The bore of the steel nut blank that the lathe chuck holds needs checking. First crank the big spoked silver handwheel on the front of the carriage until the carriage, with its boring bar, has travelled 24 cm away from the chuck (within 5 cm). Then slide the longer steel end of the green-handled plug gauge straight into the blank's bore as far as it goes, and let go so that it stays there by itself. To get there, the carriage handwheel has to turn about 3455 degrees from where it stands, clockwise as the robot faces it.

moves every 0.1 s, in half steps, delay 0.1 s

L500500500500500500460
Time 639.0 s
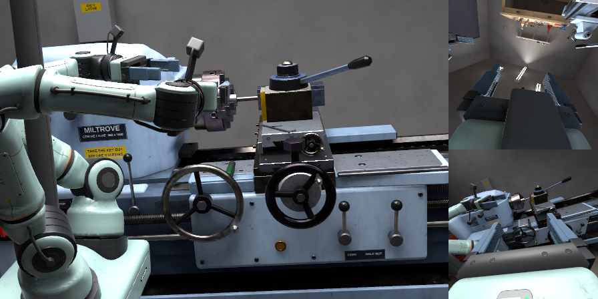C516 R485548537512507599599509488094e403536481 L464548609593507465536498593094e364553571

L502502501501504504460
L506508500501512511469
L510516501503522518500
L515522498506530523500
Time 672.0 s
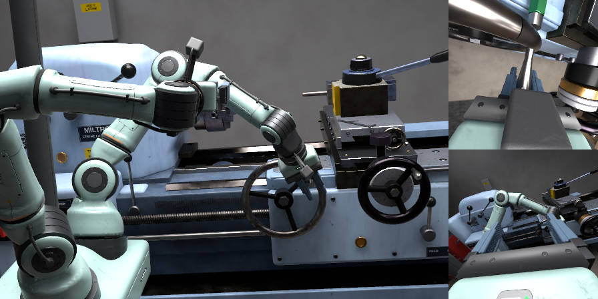C516 R484548537512507599599509488094e403536481 L550639615541586531591460491029e465553626

L539646503e570582496
L504652507498500499500e556574496
L470648510501498504500e544564499
L435636514501498511500
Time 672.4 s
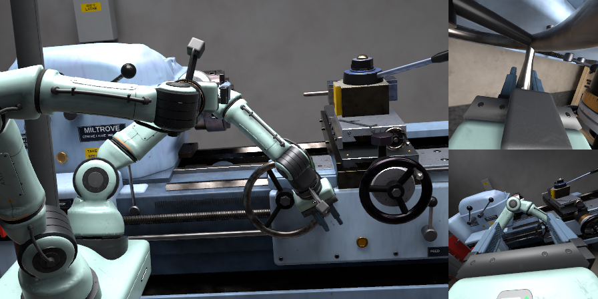C516 R485548537512507599599510488094e403536481 L557662614544585530590457491029e477566625

L406618513502498515500
L380588516501500519500
L364558513502500521500
L356522513501500523500
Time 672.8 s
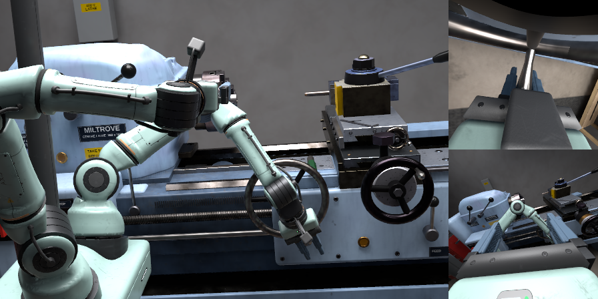C516 R485548537512507599599509488094e403536481 L542680617535589531594467491028e480572626

L355490510503500526500
L365454509503498524500
L379426507502500521500
L407398503501500517500
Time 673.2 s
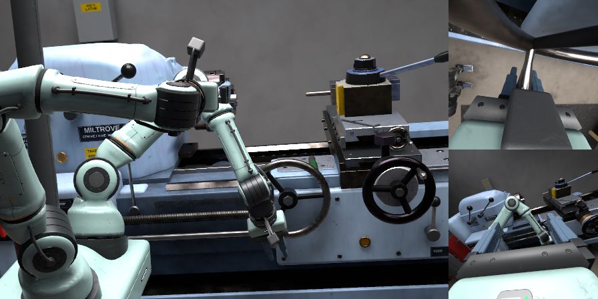C516 R485548537512507599599509488094e403536481 L518677619521592533598481491028e474564628

L431380500500500513500
L463368497
L494362494500500500500
L528364492500500494500
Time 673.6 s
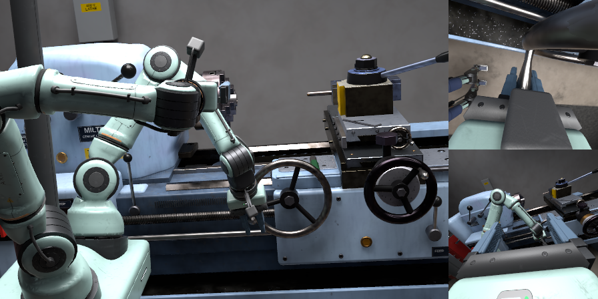C516 R485548537512507599599509488094e403536481 L507657619514593533599488491028e459549629

L554370487497500489500
L576388485497500482500
L584412486497500482500
L568446489
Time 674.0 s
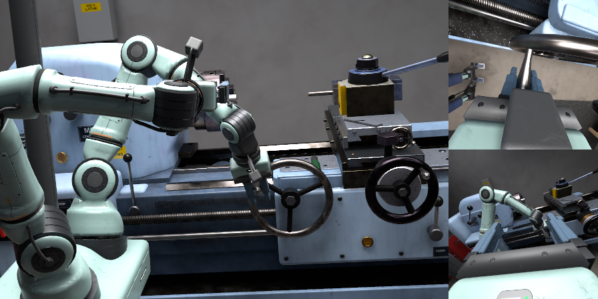C516 R484548537512507599599509488094e403536481 L514636618519593532598483491028e447541628

L544474494500500492500
hold
hold
hold
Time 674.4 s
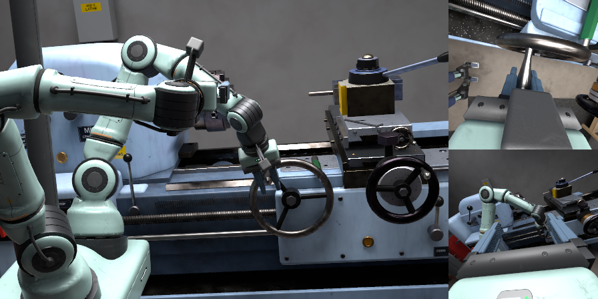C516 R484548537512507599599509488094e403536481 L519631617522592533597479491028e448541627

R502500499 L502500501500500500500
hold
hold
hold
L502500501500500500518
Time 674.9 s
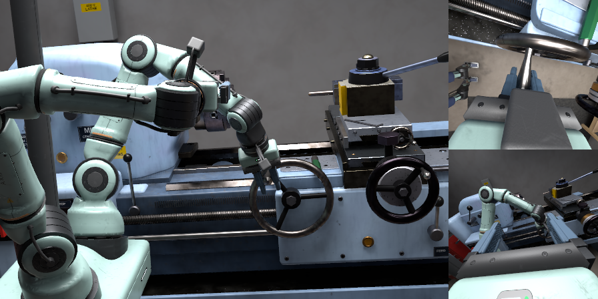C516 R485548537512507599599509488094e403536481 L519631617523592533597479491028e447541627

hold
hold
hold
L501500498
